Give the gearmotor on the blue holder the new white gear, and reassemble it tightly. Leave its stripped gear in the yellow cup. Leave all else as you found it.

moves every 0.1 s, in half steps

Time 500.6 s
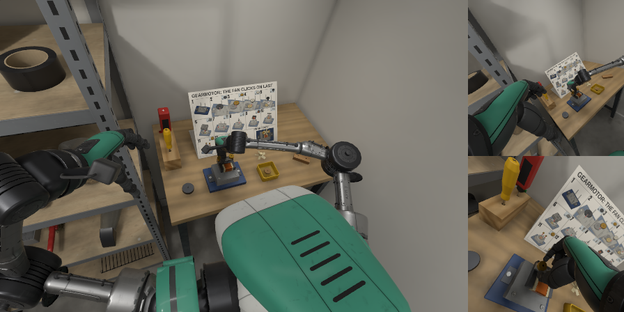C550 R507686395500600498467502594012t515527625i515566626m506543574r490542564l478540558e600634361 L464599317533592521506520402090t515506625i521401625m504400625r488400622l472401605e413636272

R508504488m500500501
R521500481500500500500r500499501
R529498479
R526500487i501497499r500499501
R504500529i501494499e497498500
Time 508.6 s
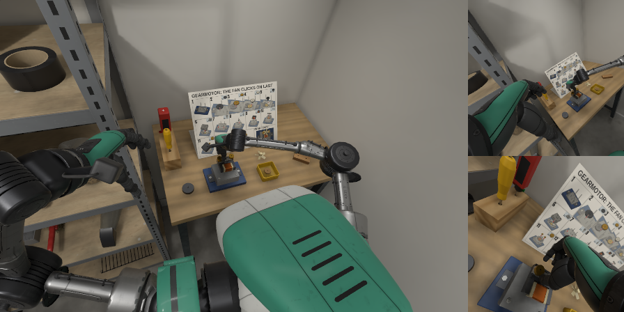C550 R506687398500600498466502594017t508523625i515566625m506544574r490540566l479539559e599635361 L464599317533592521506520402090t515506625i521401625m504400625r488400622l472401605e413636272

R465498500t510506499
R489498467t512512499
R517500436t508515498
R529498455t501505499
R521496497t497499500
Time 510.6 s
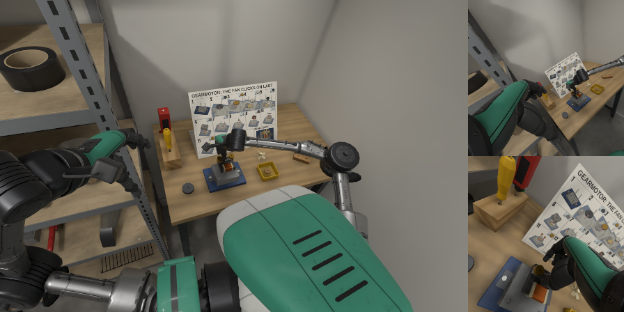C550 R506686398500600498466502594016t507523624i515566625m506543574r490540566l479539559e599635361 L465599317533592521506520402090t515506625i521401625m504400625r488400622l472401605e413636272

R465498500t511505500
R489500467t513511499
R517500436t508515498
R528498453t501505499
R523496495t497500500
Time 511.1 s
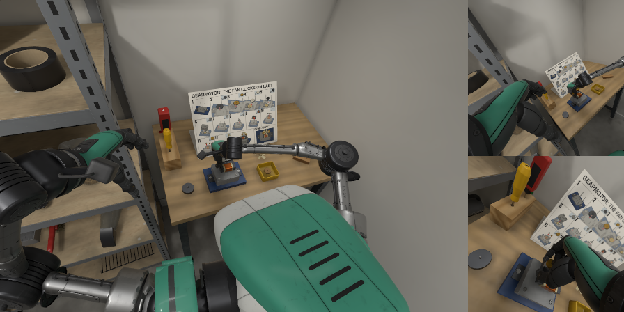C550 R504686390500600499466501594010t520530624i516567626m506544574r490540566l479539559e599633361 L463599317533592521506520402090t515506625i521401625m504400625r488400622l472401605e412636271

R525498518t495497501
R533500519e529496496
R542500508
R538502500i498493499
R510500532i499490498
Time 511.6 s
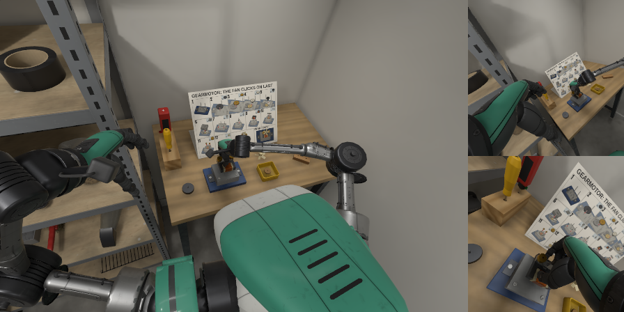C550 R511686393500600499466501594015t515527625i515571626m506543574r490540566l479539559e605633360 L464599317533592521506520402090t515506625i521401625m504400625r488400622l472401605e413636272

R479498566i500491498
R470500547i500498500
R476502503i500501501
R480500481
R473498482t506502500i500501500e476492500
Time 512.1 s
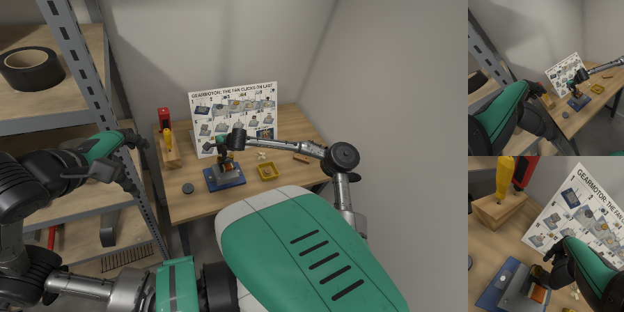C550 R507687399500600498466502594014t508525624i515566626m506543574r490540566l479539559e600635361 L464599317533592521506520402090t515506625i521401625m504400625r488400622l472401605e413636272

R465498494t509503500e467490500
R463498498t512505500e469498501
R487498465t514511499e499494499
R516500434t510515498e529490496
R528498453t501505499
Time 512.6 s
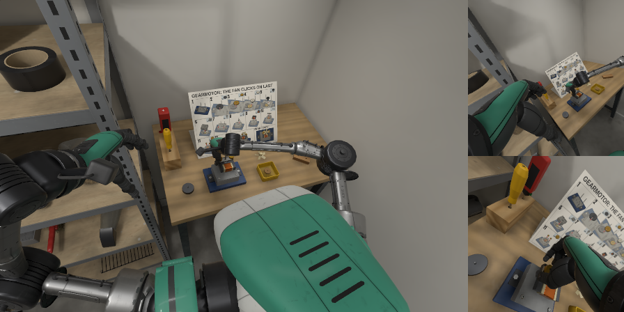C550 R503686392500600499466501594011t519529624i515566625m506544574r490540566l479539559e598633361 L463599317533592521506520402090t515506625i521401625m504400625r488400622l472401605e412636271

R524500497t497499500
R525498521t495497501
R533500521
R542500508
R540502499t499500500
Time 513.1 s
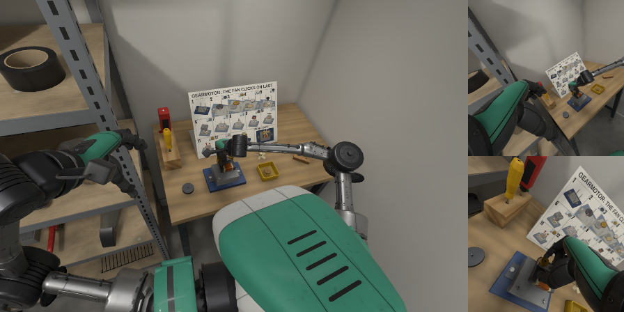C550 R509686393500600499466501594016t515527625i515573627m506544574r490540566l479539559e604633360 L463599317533592521507520402090t515506625i521401625m504400625r488400622l472401605e412636272

R511500530i499491498
R479500566i500492498e470504506
R468500548i500498500
R476500503i500501501
R480500481
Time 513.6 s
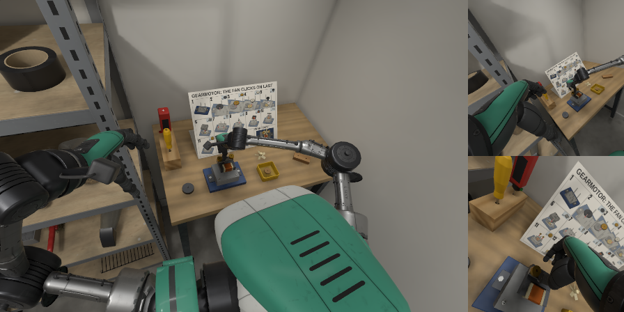C550 R507686400500600498466502594014t510526624i515566625m506543574r490540566l479539559e600634361 L463599317533592521506520402090t515506625i521401625m504400625r488400622l472401605e413636272

R473498482t506502500i500501500
R463498495t508503500
R463498498t512505500
R487498465t514511499
R516500434t510516498
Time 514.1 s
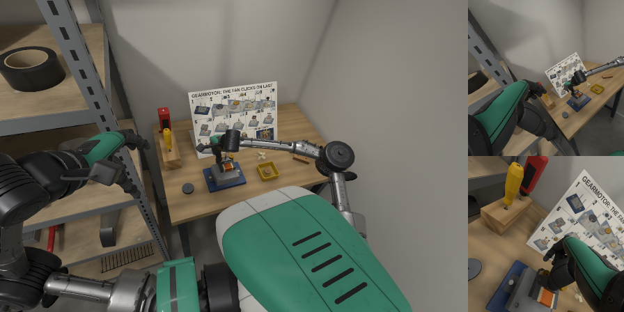C550 R502686396500600498466501594015t517524625i515566625m506543574r490540566l479539559e596634361 L463599317533592521507520402090t515506625i521401625m504400625r488400622l472401605e413636272

R528500453t502506499e529492496
R521498497t497499500e516492496
R511498515t495497501
Ri499499500
hold
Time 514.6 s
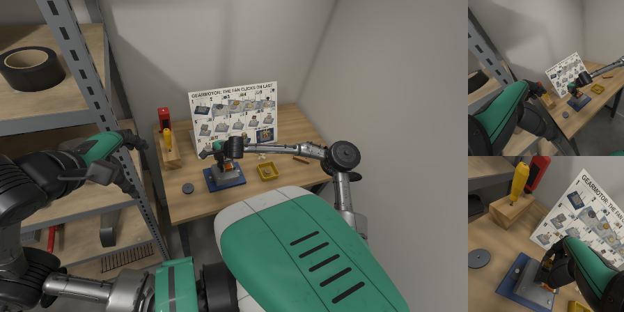C550 R504686391500600499465501594012t516528625i516566625m506544574r490540566l479539559e600633361 L463599317533592521507520402090t515506625i521401625m504400625r488400622l472401605e412636271

Ri498500500
R510500505
R521500508
R532500511i498498499
R541500503
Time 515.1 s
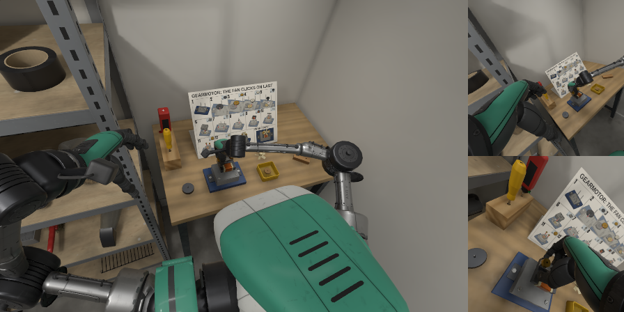C550 R507686392500600499465501594016t515527625i515573626m506544574r490540566l479539559e602633360 L463599317533592521506520402090t515506625i521401625m504400625r488400622l472401605e413636272

R536500495i499492498
R509500524i500491498
R479500566i500493499
R471502554i500498500
R478500509i500501501
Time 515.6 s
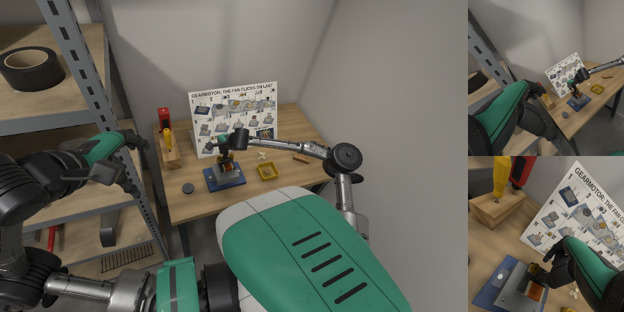C550 R508687401500600498466502594012t514527625i515563625m506543574r490540566l479539559e601635361 L464599317533592521506520402090t515506625i521401625m504400625r488400622l472401605e413636272

R480498481i500503501e483488499
R473498479e476492500
R462498491t508500500i500501500e469496501
R460498498t512501500
R482498465t518504500
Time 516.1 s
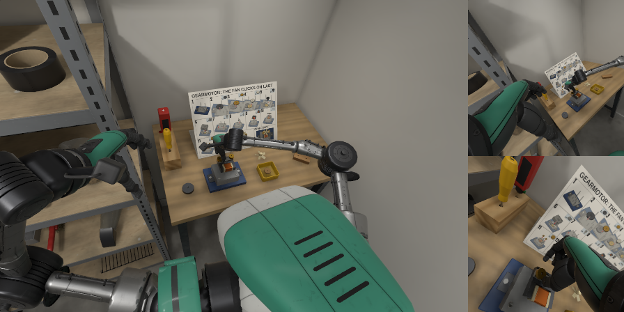C550 R504687399501600499466502594019t500520623i515566626m506544574r490540566l479539559e596634361 L465599317533592521506520402090t515506625i521401625m504400625r488400622l472401605e413636272

R505496425t523509500
R515496443t521511499
R519498491t501503500
R523500519t494499501
R533502521t492498501
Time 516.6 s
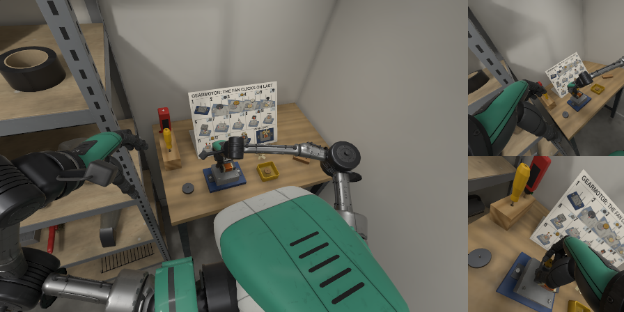C550 R505686390499600499465501594010t520529624i517564625m506544574r490540566l479539559e600634361 L463599316533592521507520402090t515506625i521401625m504400625r488400622l472401605e412636271

R542500510e533496494
R548500508i496503500e534494493
R533502545e511498498
R513502588i493498499
R507504573i492497499
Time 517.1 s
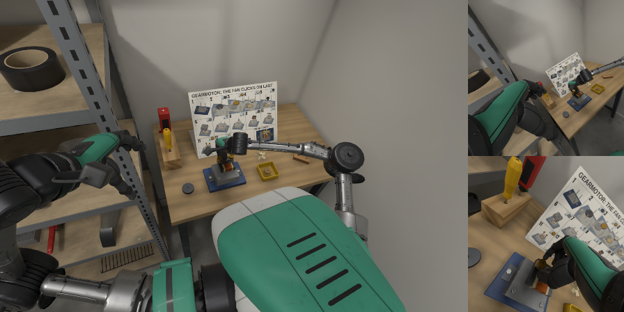C550 R508686398500600499465501594014t515527625i515568626m506544574r490540566l479539559e603634360 L463599316533592521506521402090t515506625i521401625m504400625r488400622l472401605e412636272

R488502511i499498500
R475498479i500498500
R467496479t499501500
R462498491t504501500
R465498500t511502500
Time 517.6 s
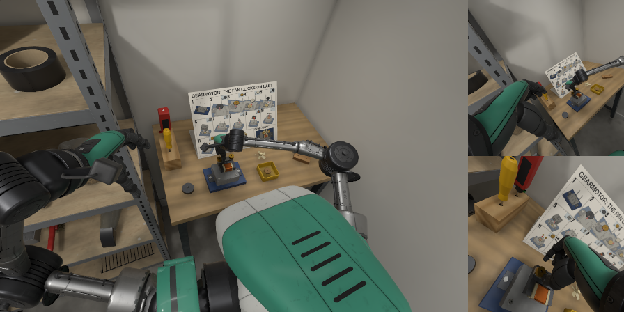C550 R505687399501600499466501594016t501524623i515567626m506543574r490540566l479539559e598634361 L464599317533592521506520402090t515506625i521401625m504400625r488400622l472401605e413636272

R485498465t517504501
R505498425t522508501e523488495
R513496440t523510500e527486494
R516498491t503503500
R523500519t496499500i500499499
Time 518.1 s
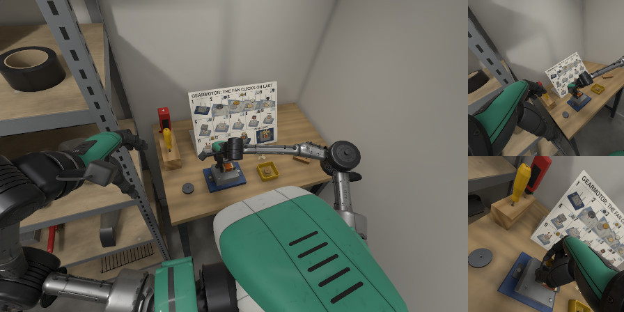C550 R504686390500600499465501594011t522530624i515567626m506543574r490540566l479539559e599633361 L463599316533592521507520402090t515506625i521401625m504400625r488400622l472401605e412636272

R533500521t493498500
R542500510i499500499
R548500505t498499500
R531502537i496494499
R510504580i495489498e477504505
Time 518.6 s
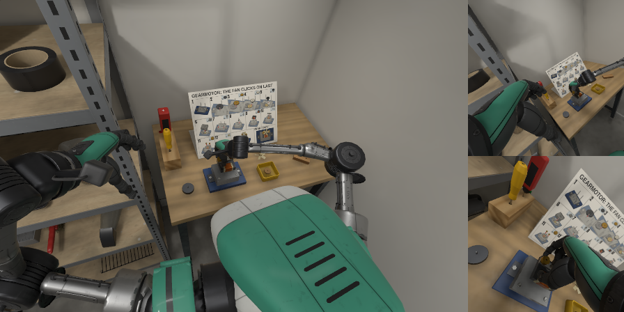C550 R509686393500600499465501594016t515527624i516573626m506543574r490540566l479539559e604634360 L462599316534592521507520402090t515506625i521401625m504400625r488400622l472401605e412636272

R489502556i498489498
R480500508i500498500
R474498480i500501501
R468498480t501502500
R465498494i500501500
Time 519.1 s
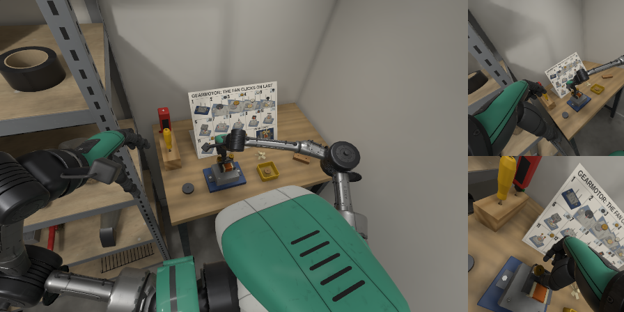C550 R506686398500600499466501594016t506524624i515566626m506543574r490540566l479539559e599634361 L464599317533592521506520402090t515506625i521401625m504400625r488400622l472401605e413636272

R466498501t511505501
R484498468t516507501
R505498428t521512500
R514498444t518513498
R516498491t501502499e519494497
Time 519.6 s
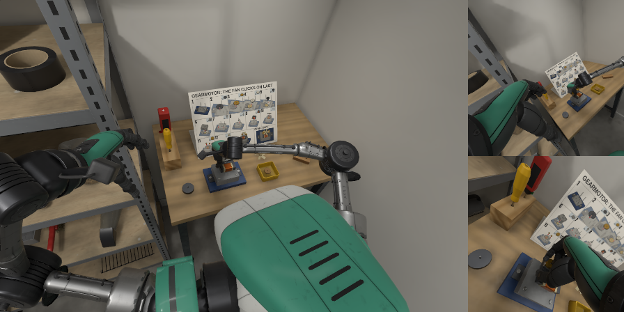C550 R504686390500600499465501594010t521530624i515566625m506544574r490540566l479539559e599633361 L463599317533592521507520402090t515506625i521401625m504400625r488400622l472401605e413636272

R513500515t495498500
Rt493496501
hold
Ri497504501
R510498508t499497500i497506501
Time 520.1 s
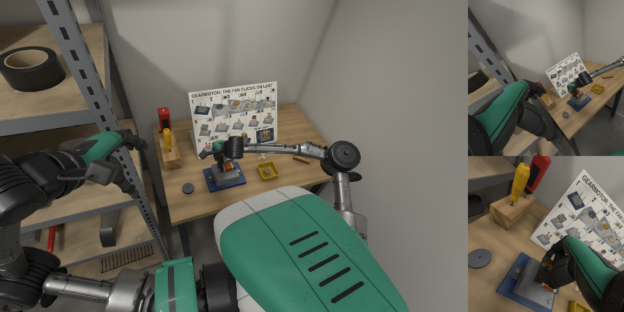C550 R504686390499600498465501594011t515528624i516564625m506544574r490540566l479539559e600633361 L463599317533592521507520402090t515506625i521401625m504400625r488400622l472401605e413636272

R510482508i497507501
R511462509t500498500i497508501
R518448514i496508500
R523454514i498502500
R543470529500502500500i500498500
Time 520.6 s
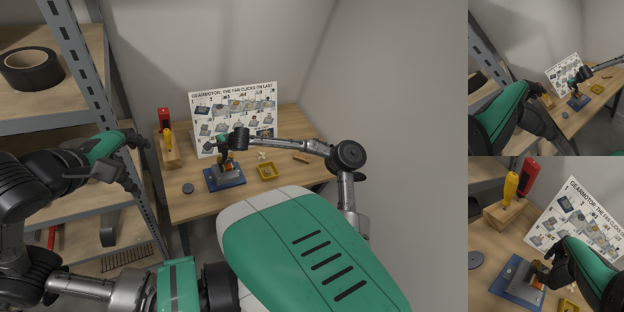C550 R509677393500600499466501594017t515525624i514572626m506544575r490540566l479539559e602630360 L464599317533592521506520402090t515506625i521401625m504400625r488400622l472401605e413636272

R566486546501504499500i501497500e553500490
R582496555501504499500e566504486
R588498558500504500500e564508485
R588500558500504500500e562514484
R586500559501504499500e557514483
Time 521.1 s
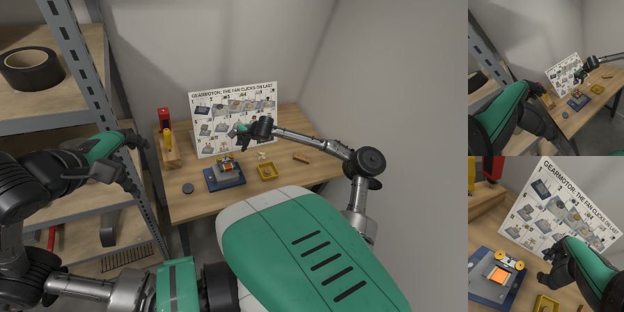C550 R530676407500600499469501595016t515525624i515569626m506543574r490540566l479539559e617632356 L464599317533592521506520402090t515506625i521401625m504400625r488400622l472401605e413636272

R586500559501504499500e552514483
R586500559500506500500e548514481
R586500559e543514482
R585502558503504500500e538514482
R574526549503504500500
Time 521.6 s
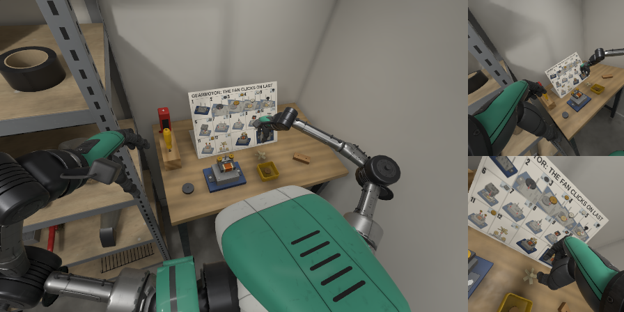C550 R552677422500600500473500596016t515525624i515569626m506543574r490540566l479539559e629636351 L464599317533592521506520402090t515506625i521401625m504400625r488400622l472401605e413636272

R558554539
R534580523
R512588510
R500578500e503524503
R499560499e500514503 Le500500500
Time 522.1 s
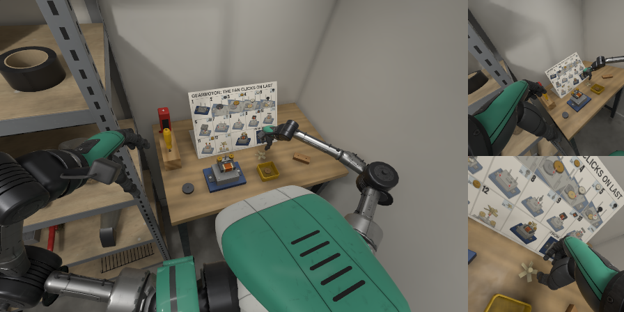C550 R558696426500600500474500596016t515525624i515569626m506543574r490540566l479539559e632643351 L464599317533592521506520402090t515506625i521401625m504400625r488400622l472401605e413636272

R499532499
hold
R500502497500502500500
hold
hold
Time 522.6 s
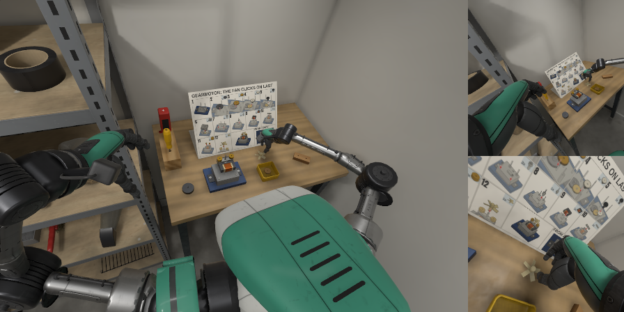C550 R558699426500600500475500597016t515525624i515569626m506543574r490540566l479539559e632644351 L464599317533592521506520402090t515506625i521401625m504400625r488400622l472401605e413636272

hold
R500498500
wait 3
R496516496500496500500
R490532492500494500500
R493538493
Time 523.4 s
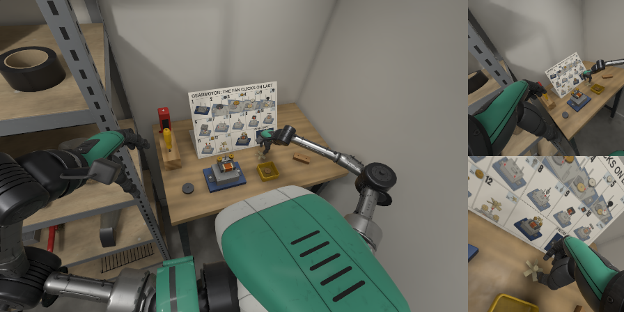C550 R557702425500600500472500596016t515525624i515569626m506543574r490540566l479539559e632645351 L464599317533592521506520402090t515506625i521401625m504400625r488400622l472401605e413636272

R497532497500498500500
R500528500
R500522500
R500514500
hold
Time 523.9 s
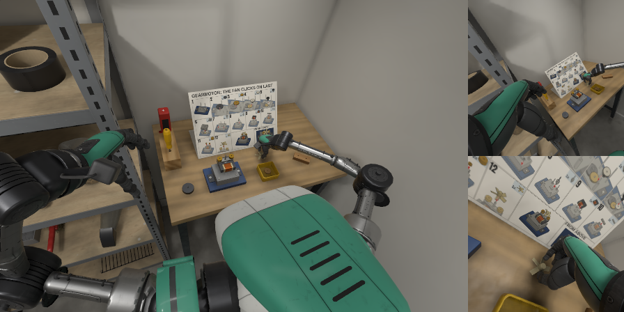C550 R556709425500600500472500596016t515525624i515569626m506543574r490540566l479539559e632648351 L464599317533592521506520402090t515506625i521401625m504400625r488400622l472401605e413636272

R500500500
hold
Rt500503500i500495500
Rt500505500i500493500
Rt500505500i500493500
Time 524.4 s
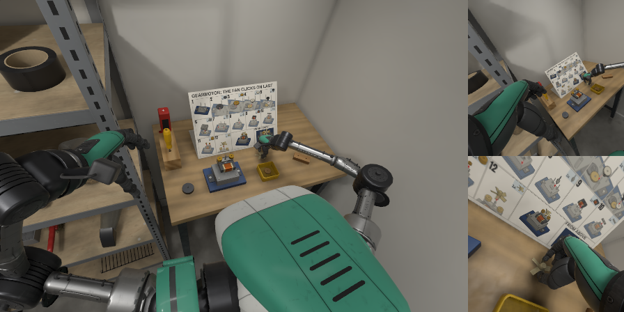C550 R556709425500600500472500596012t515527625i515566626m506543574r490540566l479539559e632648351 L464599317533592521506520402090t515506625i521401625m504400625r488400622l472401605e413636272

Rt500505500i501493500
Rt500504500i501493500
Rt500505500i501493500
Rt500505500i501493500
Rt500503499i500495498
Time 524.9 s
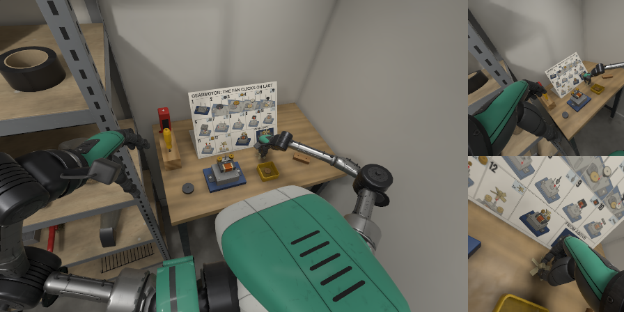C550 R556709425500600500472500596003t515532625i516558627m506543574r490540566l479539559e632648351 L464599317533592521506520402090t515506625i521401625m504400625r488400622l472401605e413636272

Rt501507497i501491496m500500498r500500499l500500499
Rt501512496i502488495m500500497r500500497l500500497
Rt501513496
Rt501513496i502488496m500500497r500500497
Rm500500497r500500497l501501498
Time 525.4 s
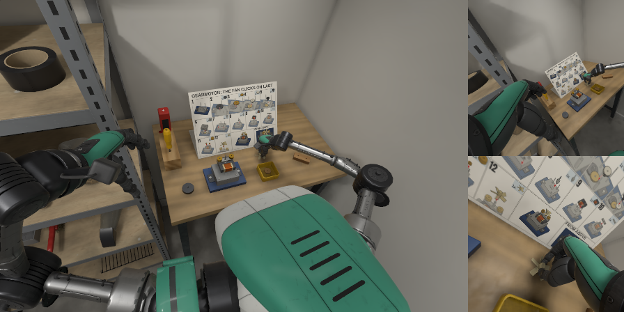C550 R556709425500600500472500596002t515533624i516557626m506544571r490540563l479539557e632648351 L464599317533592521506520402090t515506625i521401625m504400625r488400622l472401605e413636272

Ri502487495m500500497l501501498
Ri502486495m500500497r500500497l501501498
R500496500m500500497r500500497l500500498
R500480500t501513496m500500497l500500498
R500456500m500500497r500501497l500500498
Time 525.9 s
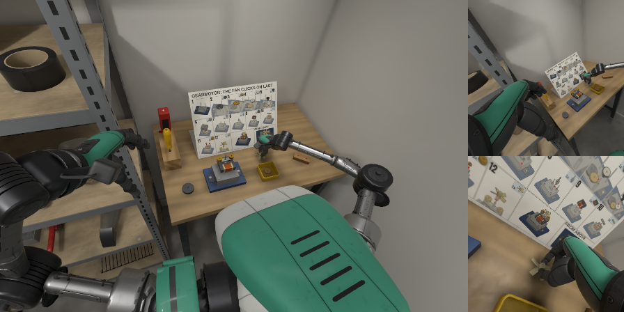C550 R557708425500600500472500596002t515533624i516556626m506544567r491540559l479540553e632648351 L464599317533592521506520402090t515506625i521401625m504400625r488400622l472401605e413636272

R501430499e502470496
R500410497m500500497l500501498
R499394499
R497392497t502513496m500501498r499501499
R482398486
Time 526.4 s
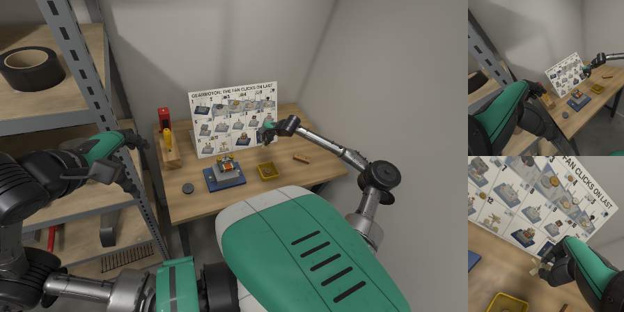C550 R556685425500600500472500596002t515533624i516556626m506544563r490541556l479541551e632640350 L464599317533592521506520402090t515506625i521401625m504400625r488400622l472401605e413636271

R462416473500502500500e476462509
R433448456499506499500r500502500e461464514
R415480442499508499500e451472520
R404498436499508499500e447480522
R404500436500508500500e441480521
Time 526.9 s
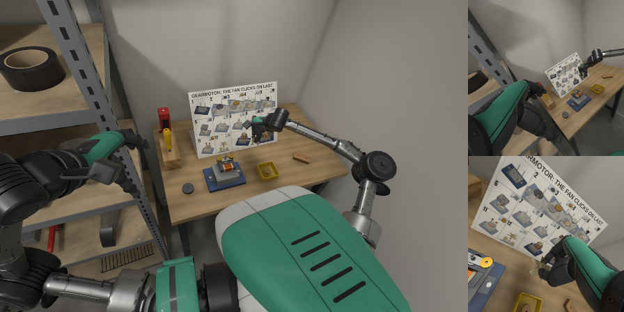C550 R539673414501600500476500597002t515533624i516556626m506545563r490543556l478541551e623632354 L464599317533592521506520402090t515506625i521401625m504400625r488400622l472401605e413636271

R407500436500508500500e434478520
R411500438500508500500
R427508450
R449514465497504500500
R474510483
